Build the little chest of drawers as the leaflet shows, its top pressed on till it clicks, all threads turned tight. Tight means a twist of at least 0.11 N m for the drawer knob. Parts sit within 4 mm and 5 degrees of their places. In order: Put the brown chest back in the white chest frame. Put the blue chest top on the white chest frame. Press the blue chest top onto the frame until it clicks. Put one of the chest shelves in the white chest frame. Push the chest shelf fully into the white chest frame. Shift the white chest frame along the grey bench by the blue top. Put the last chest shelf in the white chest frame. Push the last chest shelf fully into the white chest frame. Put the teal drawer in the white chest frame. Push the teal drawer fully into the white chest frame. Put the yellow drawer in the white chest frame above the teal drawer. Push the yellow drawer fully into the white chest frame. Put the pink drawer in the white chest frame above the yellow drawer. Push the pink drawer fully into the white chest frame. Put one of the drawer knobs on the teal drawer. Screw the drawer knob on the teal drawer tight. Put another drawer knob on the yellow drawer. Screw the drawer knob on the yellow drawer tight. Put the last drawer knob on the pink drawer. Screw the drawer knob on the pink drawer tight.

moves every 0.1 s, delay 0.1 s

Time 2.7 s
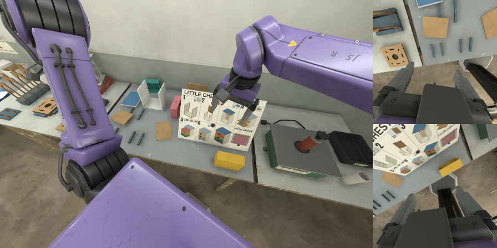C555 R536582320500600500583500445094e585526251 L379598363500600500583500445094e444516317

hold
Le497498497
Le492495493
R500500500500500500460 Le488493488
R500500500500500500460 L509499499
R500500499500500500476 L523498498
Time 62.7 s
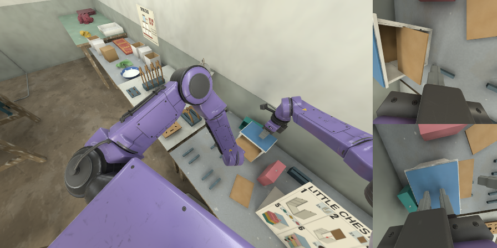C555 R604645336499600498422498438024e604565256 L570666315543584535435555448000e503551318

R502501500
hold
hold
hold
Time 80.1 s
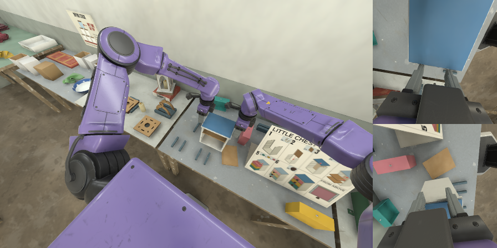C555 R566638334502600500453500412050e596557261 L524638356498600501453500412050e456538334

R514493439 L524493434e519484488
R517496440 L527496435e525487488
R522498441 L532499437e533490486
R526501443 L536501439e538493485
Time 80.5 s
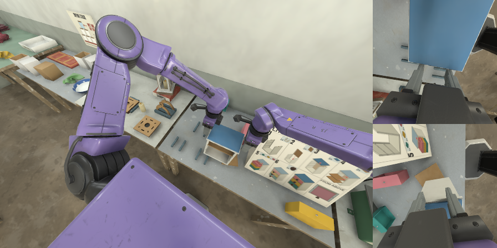C555 R572636314502600500452501412050e610551246 L529636336498600501453500412050e462532330

R530504446 L540504441e543497484
R533507448 L543506444e546502483
R536510452 L545509447
R538511454500501502500 L548511450
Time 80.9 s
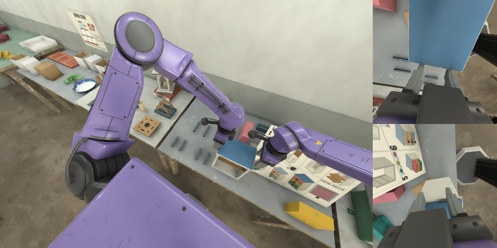C555 R582638296501600500452501412050e619550229 L540638318498600501452500412050e476530325

R540513456 L549513451
R541514457 L550514452498501498500
R541516458 L550514453e544522477
R539516460501501501500 L548514455e541525477
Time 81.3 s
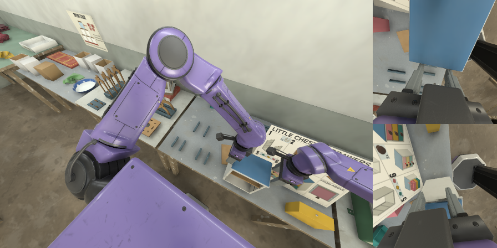C555 R597642281501600499452500412050e625553210 L555643303498600501452500412050e493534318

R531516467 L541515462499501497500e534524480
R522516476 L532515471
R511515487 L520514482
R502513495 L512511490
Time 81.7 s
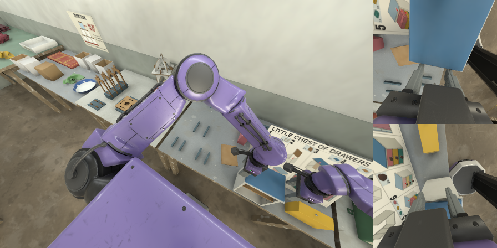C554 R609648269501600500452500412050e625558195 L567649292497600502451500413050e505542311

R497508500 L506507495
hold
hold
hold
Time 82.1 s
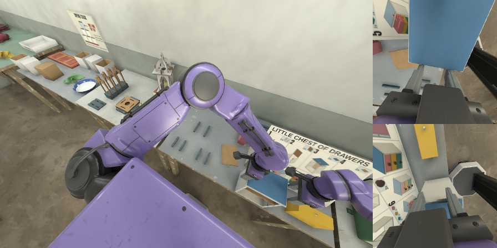C554 R612651268502600500451501413050e627560194 L570652290499600502451501413050e508545310

hold
hold
R500501501501500501474 L502501499499500499474
R503500499 L498499501
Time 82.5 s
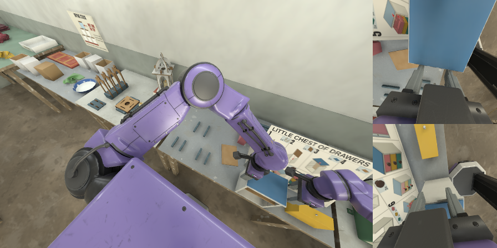C554 R612651267501600500451500413050e627560194 L570652290499600501451501413050e508545310

R505493499 L495489502
R505485498 L493477502
R503476497 L493466506499502499500
R500471498 L491466511499504499500
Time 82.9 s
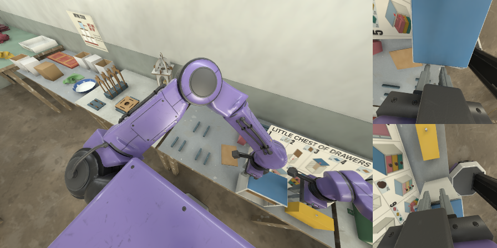C555 R612650267500600500451500413024e625560191 L568649290499600500451500413024e505542310

R499471499 L486483529500511500500
R500474501 L479504549500518500500e472508534
R500483501 L473522564500524501500e469522543
L470529571500527500500
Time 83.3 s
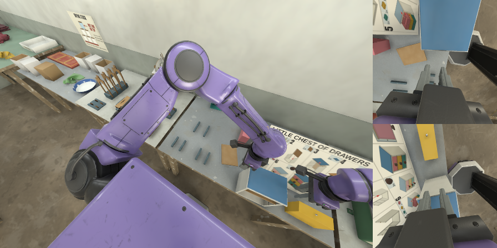C554 R613641266500600501451501413024e625559188 L564642298500600500443500418024e498538316

L468531572500528500500
L468531571501528500500
L468530570501527500500
L470529567501526500500e466532527
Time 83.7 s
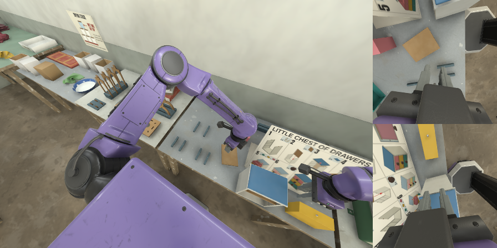C555 R613638266500600501451501413024e625558186 L554651321500600499420500440024e486547330

L474525559501522500500e470528521
L479520546500518500500e478524515
L487512528501511500500e487514508
hold
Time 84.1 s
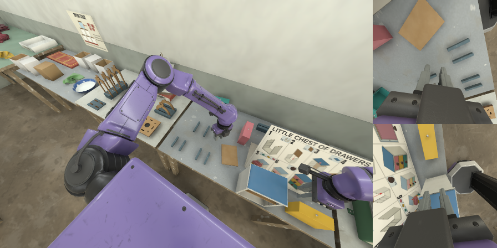C555 R613638266500600500451500413024e625558186 L545660341500600500407500463024e476557337

L499501503501502500500
hold
hold
hold
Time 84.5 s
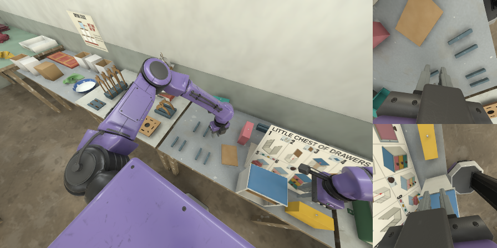C555 R613638266500600500451501413024e624558187 L543662344500600500405500468024e474559339

B500500495
B500500482
R501500499 L501499499 B500500462
B500500446
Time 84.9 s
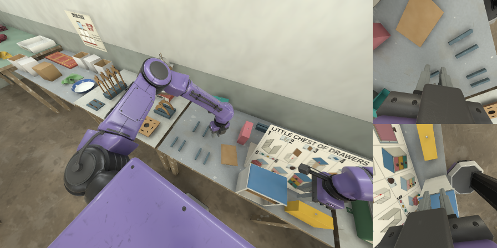C555 R613638266500600500451500413024e625558186 L544662344500600500405500468024e475559338

R502500497 L503499498 B500500438
B500500440
B500500450
B500500468
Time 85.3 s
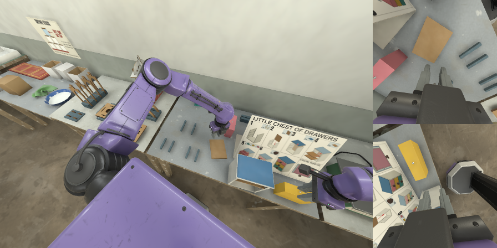C554 R613638266500600500451500413024e624558187 L544662344500600500405500468024e474559339

R498500502
R498500503 L497501502
hold
hold
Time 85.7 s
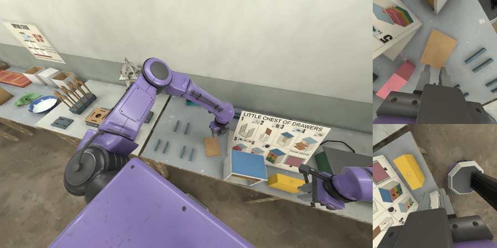C555 R613638266500600501451501413024e624558187 L544662344500600500405500468024e475559339

hold
L500499499
hold
hold
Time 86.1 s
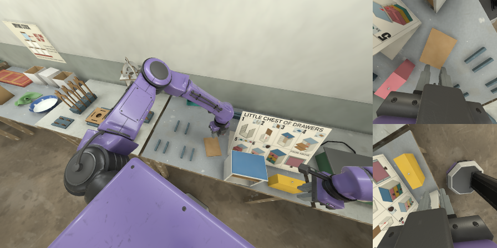C555 R613638266500600500451501413024e624558187 L543662344500600500405500468024e474559339

hold
R492490506500503500500 L500504510500502500500
R482480512500506500500 L499509520500505500500
R467467522500511500500 L496519534500509500500
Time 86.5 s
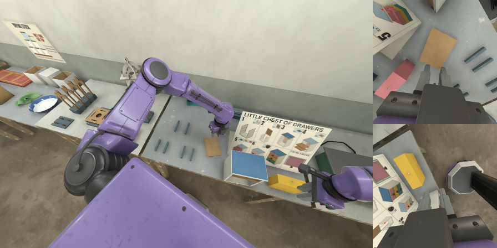C555 R613638266500600500451500413024e625558187 L543662345500600500405500468024e474559339

R454462529500514500500 L491529543500511500500
R442462533500516500500 L485537544500513500500
R435468534500516500500 L481541539500513500500
R430479532500517501500 L480537524500512500500
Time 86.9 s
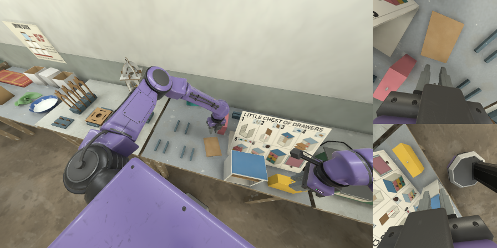C555 R600626275501600501439501421024e624550197 L541670357500600500402500479024e474567340

R428489531500517501500 L482529510501509499500
R426502530500517501500 L488518501501506499500
R426512530501517501500
R429525529501517501500
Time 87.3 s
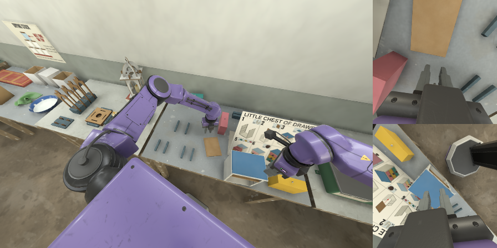C555 R577621285501600500425501434024e620542218 L535680363500600500400500490024e472575341

R433534529501517501500
R439544530501517501500
R445551530501517501500
R454559531501517501500
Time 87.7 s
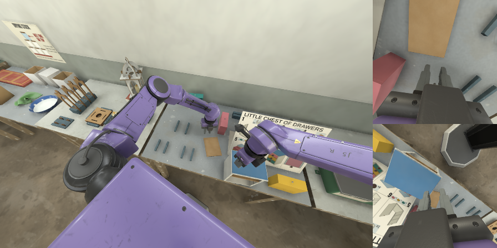C555 R554631295501600500414501450024e611545241 L535681363501600500400501491024e471575341

R462564531501517501500
R473568532501517501500
R482571534501517500500
R492572534501517500500
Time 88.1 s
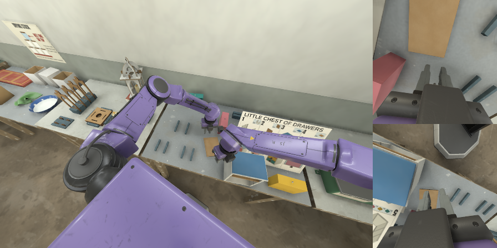C555 R540651305500600499405500467024e599558259 L535681363501600500400501491024e472575341

R500571534501516500500
R505561529502513500500
R507548523502510500500
R506530514502507500500
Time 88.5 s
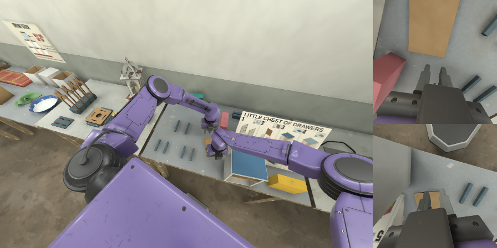C555 R538673316500600499401500485024e590575266 L535681362501600500400501491024e472575341

hold
hold
hold
hold
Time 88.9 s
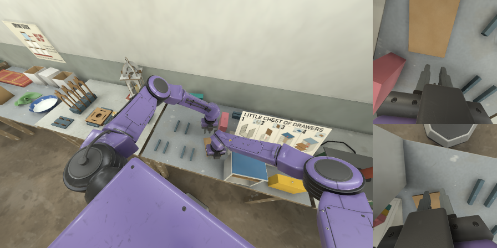C555 R539681319500600500400500491024e588581267 L535681363501600500400501491024e471575341

hold
R500509500 L500509501e500508499
R499518500 L499518501500500501500e505517498
R499526500499500500500 L499526500
R499528500 L499528500
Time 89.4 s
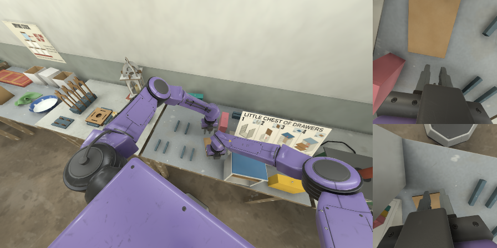C555 R539683319500600501400500491024e587582267 L535683363500600500400500491024e472577341

R500523501 L500523500
R500518501 L500517499
R499510503 L501510497
R499504505 L500505494
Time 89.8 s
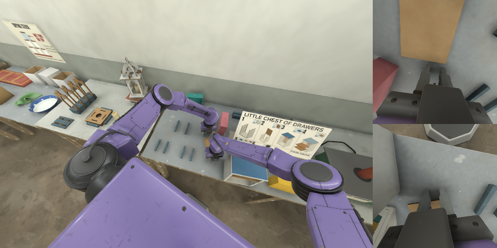C555 R539691319500600500400500491024e584588267 L535691363500600500400500491024e474583339

R499501507 L500501493
R499501507 L500500493
R500501506
R500500506 L501500495
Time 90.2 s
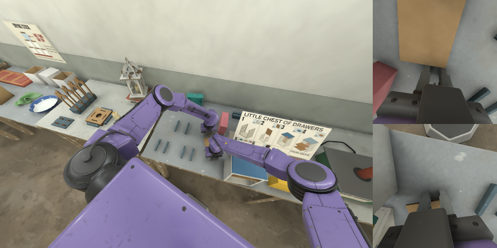C554 R539692321500600499400500491024e583590268 L535692362500600501400500491024e475583339

R500494505 L501494495
R500487505 L501487495
R499477503 L500479493
R497471499 L498474489
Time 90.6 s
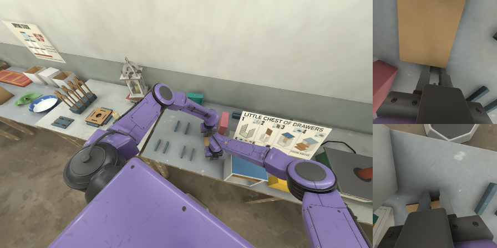C555 R539691321500600498400500491024e583589268 L535691361500600502400500491024e474581339

R489470487 L490473477e482475507
R480473475 L481474464
R474476465 L475477455
R472477462 L473479452
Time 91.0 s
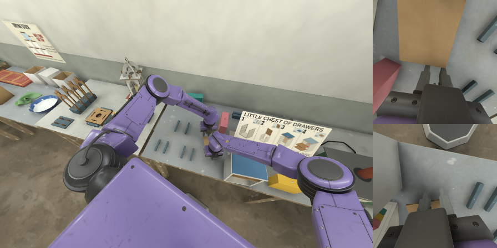C555 R536682317500600498400500492024e586582268 L532682357499600502400500491024e469573341

R476480467 L476483457
R481485475 L481487465e484482501
R489491487 L489492477e489492501
hold
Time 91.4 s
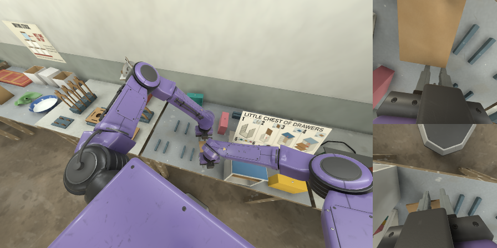C554 R528676304501600499400500492024e588577268 L524676345500600502400500491024e463563342

hold
hold
R500498504
hold
